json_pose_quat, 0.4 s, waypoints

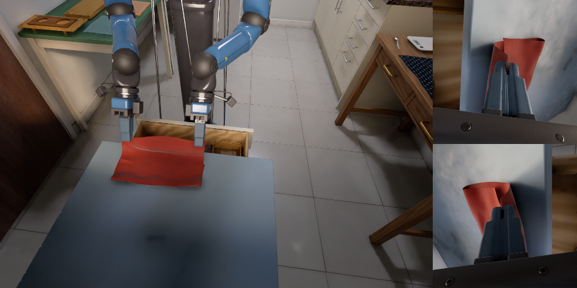R 439 -119 180, 57 -1 -82, -82 0 -57, 2. L 431 108 184, 58 0 -81, 81 1 58, 2. Base. Camera 892 199 727, -65 -5 -76, -11 99 3
{"right": {"position": [0.439, -0.119, 0.180], "rotation": [0.207, -0.676, 0.675, -0.214], "gripper": 0.002}, "left": {"position": [0.431, 0.108, 0.184], "rotation": [0.216, 0.670, 0.676, 0.216], "gripper": 0.002}, "base": [0.000, 0.000, 0.000]}

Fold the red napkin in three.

{"right": {"position": [0.467, -0.119, 0.186], "rotation": [0.124, -0.697, 0.694, -0.129], "gripper": 0.003}, "left": {"position": [0.458, 0.108, 0.189], "rotation": [0.132, 0.692, 0.697, 0.132], "gripper": 0.003}}
